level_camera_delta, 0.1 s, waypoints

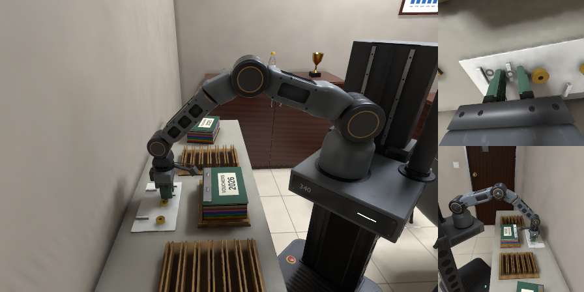R -184 546 701, 0 100 0, 4 0 -100, 24. Base. Camera 569, 0 46 89, 100 1 0

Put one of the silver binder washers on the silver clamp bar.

R500501500500499501500 B500500500
